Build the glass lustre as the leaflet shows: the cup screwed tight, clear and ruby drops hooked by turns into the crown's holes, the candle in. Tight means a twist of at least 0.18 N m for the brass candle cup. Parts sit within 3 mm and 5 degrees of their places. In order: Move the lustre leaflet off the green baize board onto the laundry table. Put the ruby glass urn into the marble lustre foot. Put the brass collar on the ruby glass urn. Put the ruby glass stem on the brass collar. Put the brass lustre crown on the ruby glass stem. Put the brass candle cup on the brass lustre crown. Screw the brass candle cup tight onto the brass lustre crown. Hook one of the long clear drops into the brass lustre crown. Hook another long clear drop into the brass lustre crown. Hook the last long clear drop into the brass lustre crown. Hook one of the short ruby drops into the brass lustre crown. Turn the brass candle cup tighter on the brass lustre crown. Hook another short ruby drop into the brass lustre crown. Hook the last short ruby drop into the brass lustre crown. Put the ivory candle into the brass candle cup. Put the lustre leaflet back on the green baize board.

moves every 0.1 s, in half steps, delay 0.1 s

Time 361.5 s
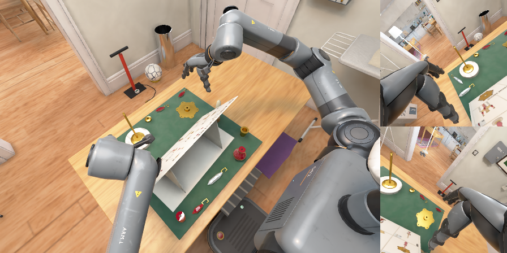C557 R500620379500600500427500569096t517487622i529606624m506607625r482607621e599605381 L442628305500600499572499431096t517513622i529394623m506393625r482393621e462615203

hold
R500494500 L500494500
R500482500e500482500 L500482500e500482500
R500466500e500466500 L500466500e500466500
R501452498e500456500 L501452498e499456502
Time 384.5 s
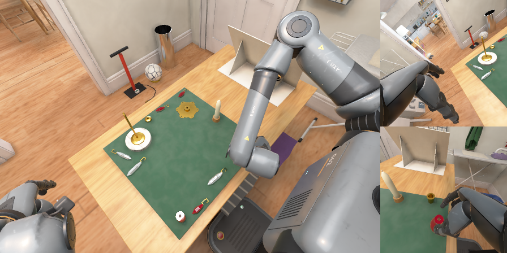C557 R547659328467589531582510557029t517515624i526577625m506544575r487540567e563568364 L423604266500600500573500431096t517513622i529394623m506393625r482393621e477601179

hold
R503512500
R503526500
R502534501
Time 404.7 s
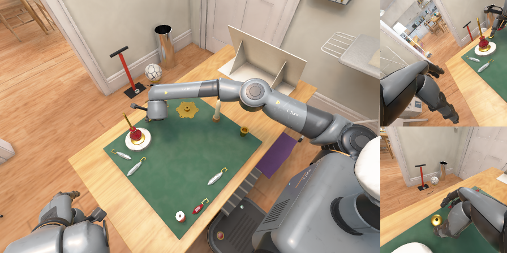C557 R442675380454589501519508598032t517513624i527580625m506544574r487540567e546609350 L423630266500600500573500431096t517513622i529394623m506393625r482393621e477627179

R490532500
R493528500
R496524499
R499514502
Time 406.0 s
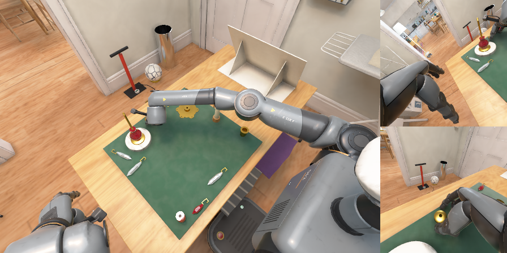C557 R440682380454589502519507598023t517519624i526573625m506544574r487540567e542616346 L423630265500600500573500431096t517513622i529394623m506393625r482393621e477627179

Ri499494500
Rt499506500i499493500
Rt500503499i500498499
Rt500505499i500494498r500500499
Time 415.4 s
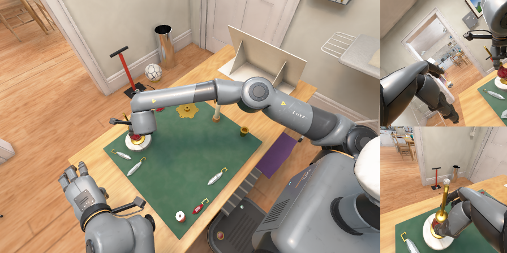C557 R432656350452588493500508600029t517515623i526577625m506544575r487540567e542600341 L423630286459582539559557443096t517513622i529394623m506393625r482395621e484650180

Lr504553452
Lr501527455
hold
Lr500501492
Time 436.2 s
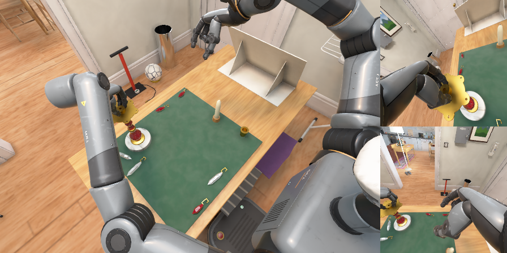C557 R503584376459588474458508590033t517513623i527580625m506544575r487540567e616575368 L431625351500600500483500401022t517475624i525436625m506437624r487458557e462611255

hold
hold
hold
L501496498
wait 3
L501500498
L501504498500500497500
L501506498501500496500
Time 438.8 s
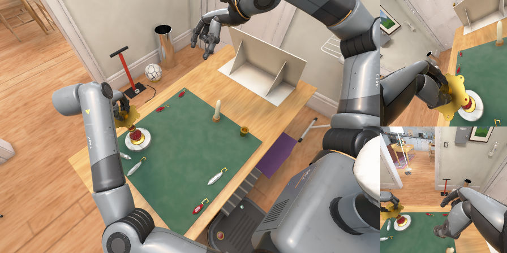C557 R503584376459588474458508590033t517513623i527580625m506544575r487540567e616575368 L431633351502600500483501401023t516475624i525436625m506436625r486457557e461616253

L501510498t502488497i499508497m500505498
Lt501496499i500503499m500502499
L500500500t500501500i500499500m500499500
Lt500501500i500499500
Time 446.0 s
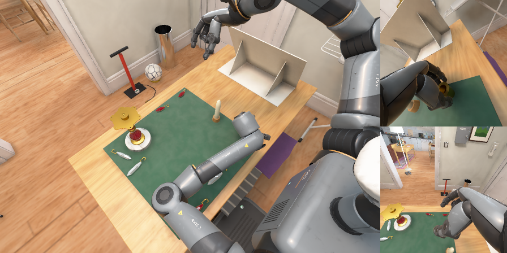C557 R503584376459588474458507590033t517513623i527580625m506544575r487540567e616575368 L556678358499600500460500408039t517481624i526425625m506426625r487460567e479642275

Lt500496500i499506500m500505500
Lt500501500i499507500m500505500
Lt500501500i499507500m500505500
Li499507500m500505500
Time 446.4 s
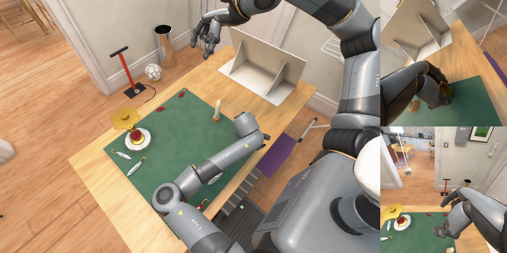C557 R503584376459588474458507590033t517513623i527580625m506544575r487540567e616575368 L556678358499600500460500408029t517478624i525433625m506433625r487460567e479642275

Li500501499m500505500
Lm500506500
Lt500497499i500502499m500501499
Lt500491498i499507499m500502498r500500499
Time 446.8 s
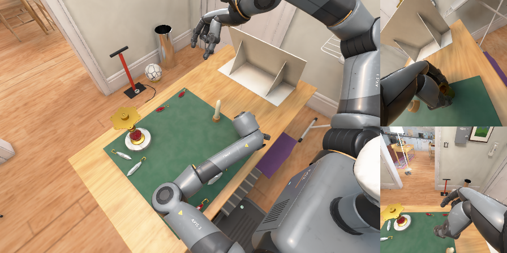C557 R503584376459588474458507590033t517513623i527580625m506544575r487540567e616575368 L556678358499600500460500408027t517480624i525436625m506438625r487460567e479642275

Lt501486498i499509499m500504498r500500497
Lm500505498
Lr500500497
Lm500505498r500500497
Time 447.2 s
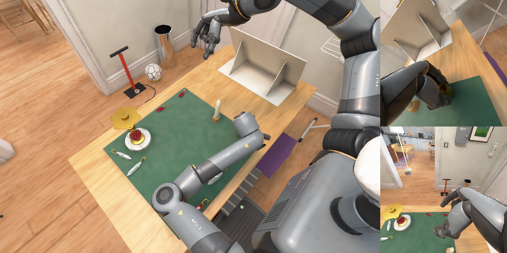C557 R503584376459588474458507590033t517513623i527580625m506544575r487540567e616575368 L556678358499600500460500408024t516478624i525438625m506438625r487460564e479642275

Lr500500497
Lr500500497
hold
L500498500i499508497r500499497
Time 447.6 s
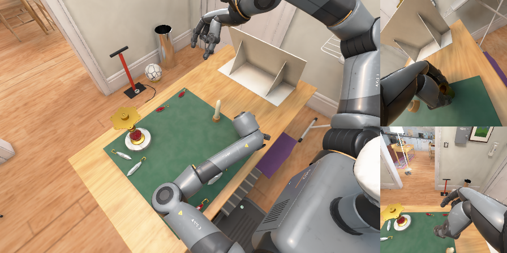C557 R503584376459588474458507590033t517513623i527580625m506544575r487540567e616575368 L556678358499600500460500408024t516478624i525438625m506438625r487460561e479642275

L500486500
L496470499501498498500
L471454492505486493500t502487497r500499498
L440446484508472489500
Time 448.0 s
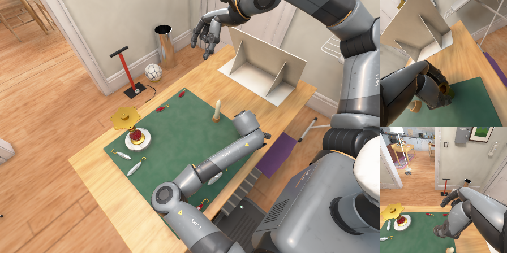C557 R503584376459588474458508590033t517513623i527580625m506544575r487540567e616575368 L555675358500600500460500408024t516478624i525438625m506438625r487459558e479641275

L410444475513458482500t502485497m500506498r500499499e453512425
L388444471515446476500t502484496i499510497m500507497e451516406
L381444474514440473500t502483496r500499500
L383442478510436473500
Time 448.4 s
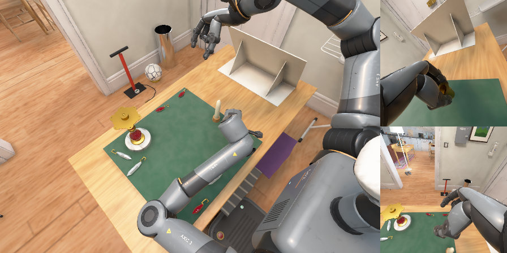C557 R503584376459588474458507590033t517513623i527580625m506544575r487540567e617575368 L538663354512599511490512401024t517478624i525438625m506438625r486458556e469643260

L381438484506434470500
L382436490502432470500
L383436495496430468500
L384436501492430470500
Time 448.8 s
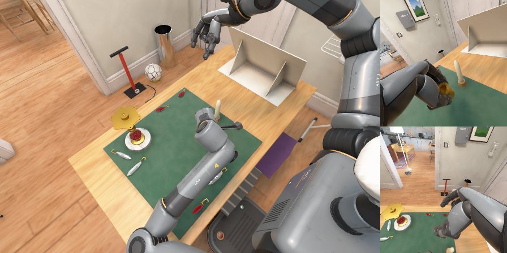C557 R503584376459588474458507590033t517513623i527580625m506544575r487540567e616575368 L512650351525594525541514410024t517478623i525438625m506438624r486457556e465646246

L382434507486428471500e491458526
L384434511480426473500e493444541
L385436514475426477500e498430558
L385442514470426484500e496396554
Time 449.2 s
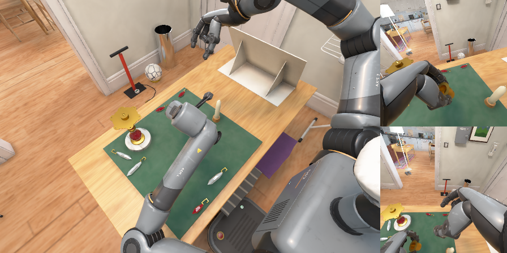C557 R503584376459588474458507590033t517513623i527580625m506544575r487540567e616575368 L487636352530590531582493443024t517478623i525438625m506438624r486457556e463638250

L383450512467428491500e497364539
L379454507464432499500e511354540
L377462501464436506500e529364545
L379468494464440513500e547380551
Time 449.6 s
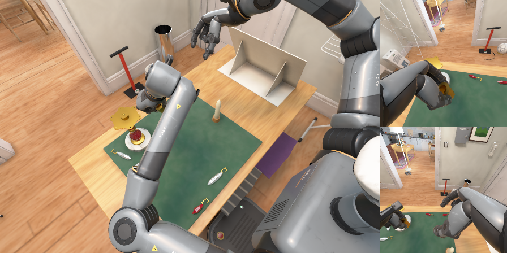C557 R503584376459588474458507590033t517513623i527580625m506544575r487540567e616575368 L461626355522595522598478496024t517478623i525438625m506438624r486457556e464613260

L388476489469450520500e552412554
L404484486475460521500e551454556
L432492488481474516500
L457496491487484511500
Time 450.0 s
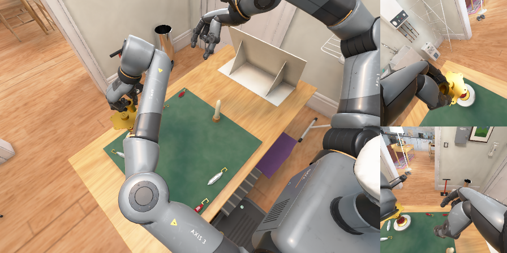C557 R503584376459588474458507590033t517513623i527580625m506544575r487540567e616575368 L437621352505600505593493537024t517478623i525438625m506438624r486457556e474594271

L480498498494492508500
L496498499i499511496
hold
hold
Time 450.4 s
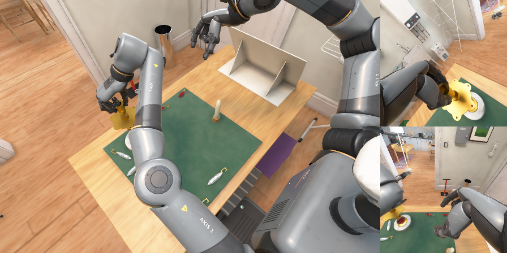C557 R503584376459588474458507590033t517513623i527580625m506544575r487540567e616575368 L430621351500600500590500545024t517478623i525438625m506438624r486457556e478594276

hold
hold
L500502500
L500506497499500504500
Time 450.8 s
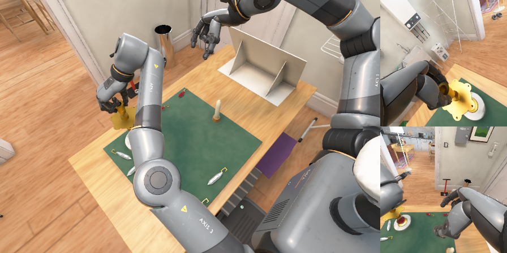C557 R503584376459588474458507590033t517513623i527580625m506544575r487540567e616575368 L430621351500600500590500544023t517478623i525438625m506438624r486457556e478594276

L498506496501500506500
L500506497500500503500
L500504500
L500504500
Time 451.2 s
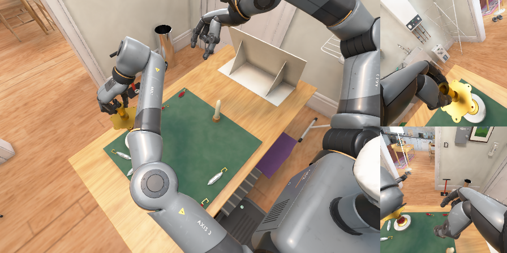C557 R503584376459588474458507590033t517513623i527580625m506544575r487540567e616575368 L430622350497600500590503544023t517478623i525438625m506438624r486457556e476595275

L500504500
L501504498
L501506498
L501508498
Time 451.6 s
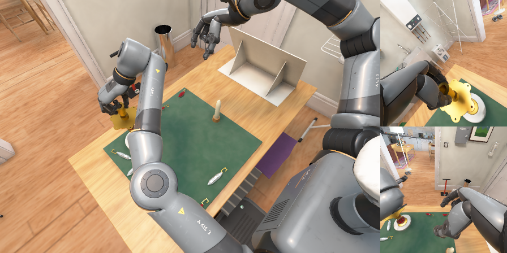C557 R503584376459588474458507590033t517513623i527580625m506544575r487540567e616575368 L430624350497600500590503544023t517478623i525438625m506438624r486457556e476595274

L500508500
L500508500
L500506500
Lm500506498
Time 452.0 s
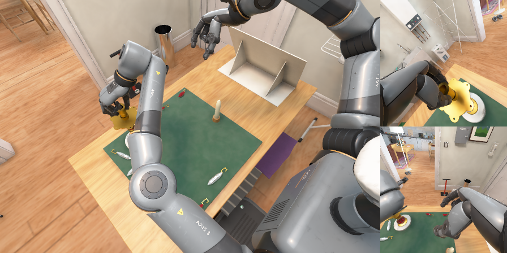C557 R504584376459588474458507590033t517513623i527580625m506544575r487540567e616575368 L430625351497600500590503544023t517478623i525438625m506438624r486457556e476596274

hold
L500500500
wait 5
L498502499500520497500
L500502500499546494500
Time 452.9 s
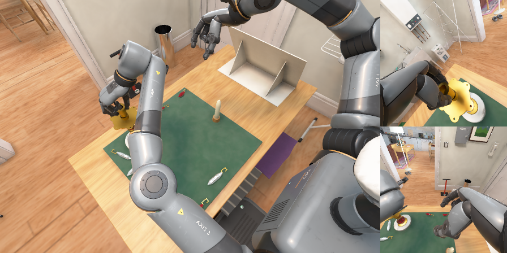C557 R503584376459588474458507590033t517513623i527580625m506544575r487540567e616575368 L430625351497600500590503544024t517478623i525438625m506438625r486457556e476596274

L500502500500572497500
L500502500501588498500
L502500501501598498500e457504408
L502500501500600500500
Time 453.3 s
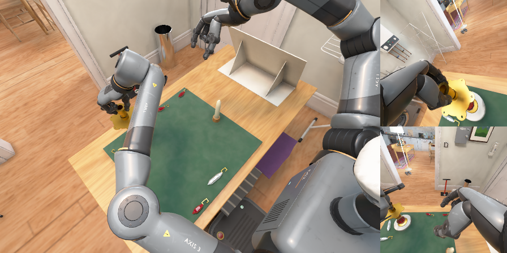C557 R503584376459588474458507590033t517513623i527580625m506544575r487540567e616575368 L430625351500600500600500498024t517478623i525438625m506438625r486457556e467597261

L503500500500600500500t500484497i499512496m500505498
L503500500500600500500
L504500498500600500500e487514459
L502500497501600498500
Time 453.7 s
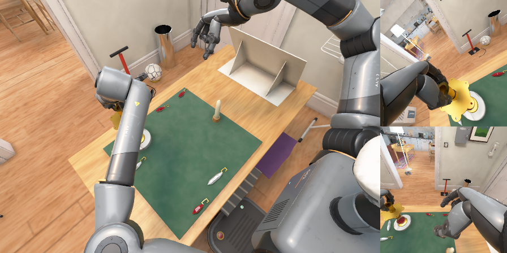C557 R503584376459588474458508590033t517513623i527580625m506544575r487540567e616575368 L431626352500600499571500430024t517478624i525438625m506438625r486457556e461599246

L502500497501602498500
L501502496500600500500
L500502497500598500500
L500502497500594500500
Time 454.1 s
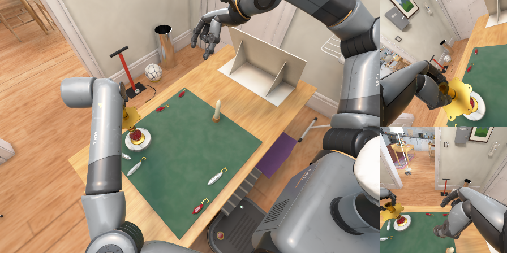C557 R503584376459588474458507590033t517513623i527580625m506544575r487540567e617575368 L432626351499600499505499400024t516477624i525438625m506438625r486457556e461603247

L500502497500578500500
L500504497498558499500
L501504496498532499500
L500504497498512499500
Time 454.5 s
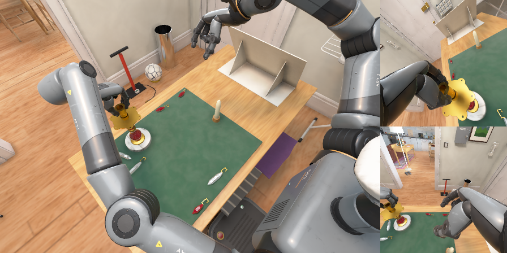C557 R504584376459588474458507590033t517513623i527580625m506544575r487540567e616575368 L432625351499600500449500414024t516477624i525438625m506438625r486457556e467601264

hold
L498502496
hold
hold
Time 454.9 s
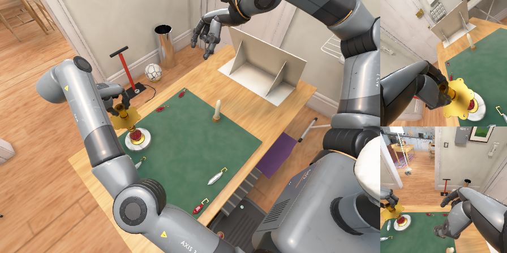C557 R504584376459588474458507590033t517513623i527580625m506544575r487540567e616575368 L432625351500600500445500417024t516477624i525438625m506437625r486457556e469600267

L498498499500500500500
hold
Lt503485497m500507498
hold
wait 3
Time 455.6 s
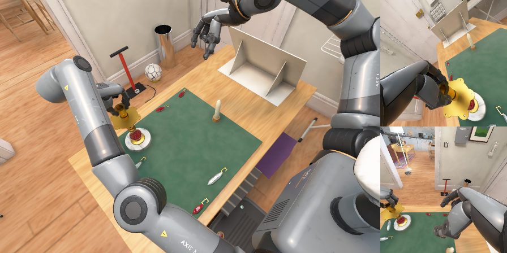C557 R503584376459588474458507590033t517513623i527580625m506544575r487540567e616575368 L432625351500600500444500417024t517478624i525438625m506438625r486457556e470600267

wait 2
L500500500t501492499i500506498m500503499
Lt500499500i500501500m500501500
Lt500501500i500499500m500499500
Lt500501500i500498500m500498500
Lt500502500i500498500m500498500
Lt500503500i500498500m500497500
Lt500507499i501489499m500489499r500502504
Lt500503499i501490499r500503506
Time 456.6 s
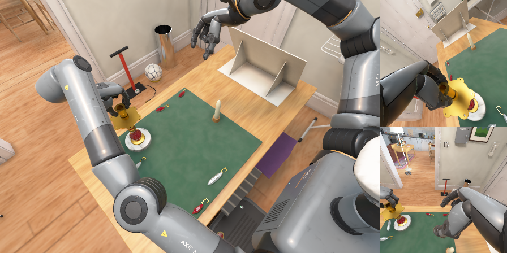C557 R503584376459588474458507590033t517513623i527580625m506544575r487540567e616575368 L432625351500600500445500417031t516481624i525434625m506434625r486457557e470600268

Lt500499500i501493500r500502507
Lm500498500r500501506
L498500499500488500500
L497502498500468500500i500501500
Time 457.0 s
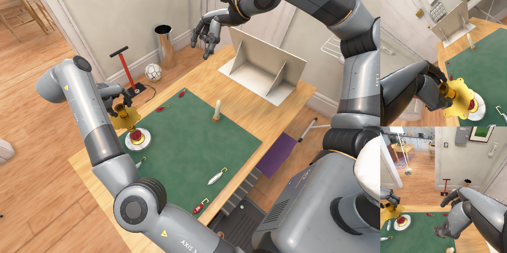C557 R503584376459588474458507590033t517513623i527580625m506544575r487540567e616575368 L432625352500600500445500416041t517482624i526425625m506425625r487460565e470600268

L496504495498442499500t500499500r500500501
L498500496501418498500
L500498497501402498500
L503498500501396498500e486484436
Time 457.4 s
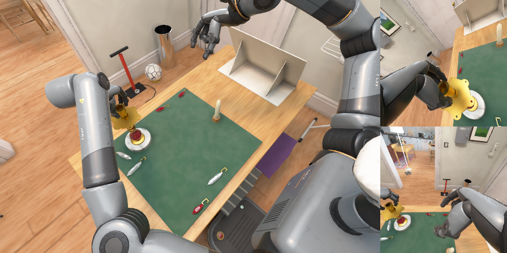C557 R503584376459588474458508590033t517513623i527580625m506544575r487540567e616575368 L431626351500600499492499400040t517481624i526426625m506425625r487460566e462604252

L502500504500394500500
L500500503500394500500
L499500502500394500500
L497500500502394501500
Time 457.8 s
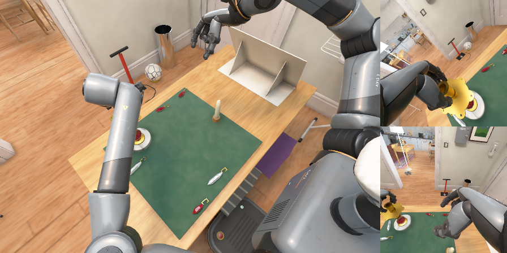C557 R503584376459588474458507590033t517513623i527580625m506544575r487540567e616575368 L431626351500600499565499424040t517481624i526426625m506425625r487460566e460601244

L498500499500394500500e522482565
L498500499500392500500
L500498500500392500500
L501500498498394499500
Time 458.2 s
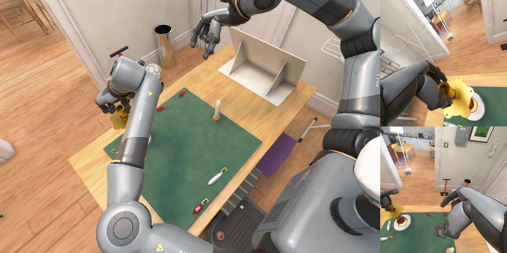C557 R503584376459588474458507590033t517513623i527580625m506544575r487540567e616575368 L430626351500600501600500493040t517481624i526426625m506425625r487460566e465598257

L502500497496402499500e569496603
L502500497496424499500
L502498497498450499500i499505500m500505500
L502500497500476500500
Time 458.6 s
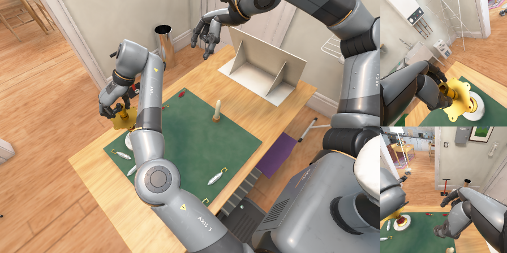C557 R504584376459588474458507590033t517513623i527580625m506544575r487540567e616575368 L430626350500600500584500554040t517481624i526426625m506425625r487460566e478597277

Li499506500m500505500
Li499506500m500505500
Li499506500m500505500
Li499506500m500505500
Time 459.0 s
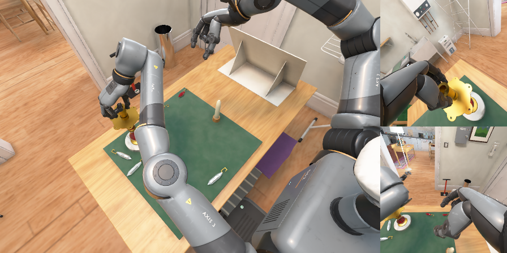C557 R503584376459588474458507590033t517513623i527580625m506544575r487540567e616575368 L430626350500600500580500560033t517482624i525434625m506432625r487460566e481598281

Li499506500m500505500
Li499506500m500505500
Li500501499m500505500
Lm500505500
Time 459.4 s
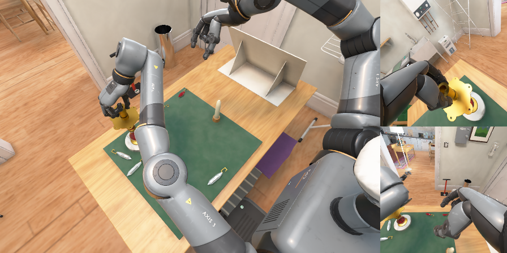C557 R503584376459588474458507590033t517513623i527580625m506544575r487540567e616575368 L430626350500600500580500559027t516482624i525439626m506438625r487460566e481598281

Lm500503500
Lt501491499i499506499m500502499
Lt501486498i499509498m500504497r500500497
Lt501486498i499509498m500505497
L502500501500510500500r500500497
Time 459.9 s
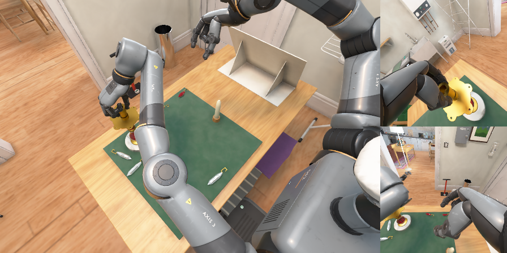C557 R503584376459588474458507590033t517513623i527580625m506544575r487540567e616575368 L430626350500600500580500559025t517480624i525439625m506440625r487460566e481598281

L502502501500532500500r500500497
L500502503500558500500i499509497m500506497r500500497
L500502503500584500500t501486497i499510497m500507497r500500497e437494409
L500500503500600500500t501484497i499511497m500508497r500500497
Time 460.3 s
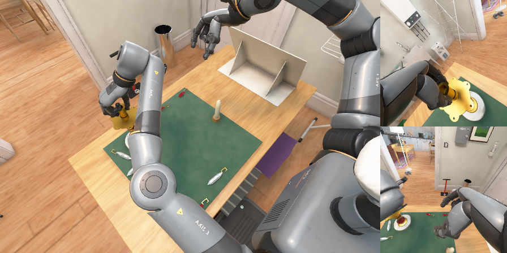C557 R503584376459588474458507590033t517513623i527580625m506544575r487540567e616575368 L430626350500600500592500539024t517479624i525438625m506440625r487460561e474597273

L503500502500604500500
L504500501500606500500i499512496r500499498e461510411
L504500501501606498500
L506500499501606498500m500508496r500499499
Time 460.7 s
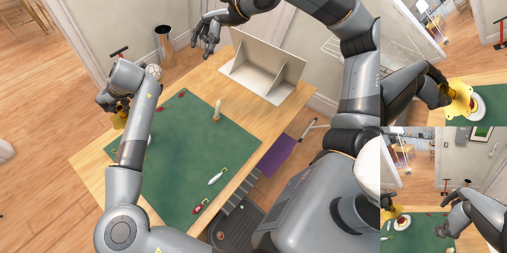C557 R503584376459588474458508590033t517513623i527580625m506544575r487540567e616575368 L430626351499600499593500464024t517479624i525438626m506440625r487460558e463598253

L504500498500606500500
L504500498500606500500r500499499e493516483
L503502500501606498500
L501502498501604498500
